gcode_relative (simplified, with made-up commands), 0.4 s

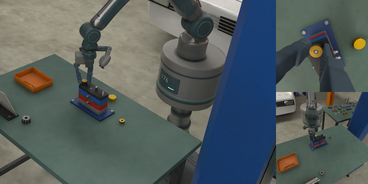R 601 -109 122, 0 0 -100, -88 47 0, 23. Base. Camera 1520 1193 1170, -57 -60 -56, -77 63 12

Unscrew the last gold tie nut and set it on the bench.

G91 G1 X0.7 Y-10.1 Z0.1 A-0.3 B0.0 C50.8 S0.5
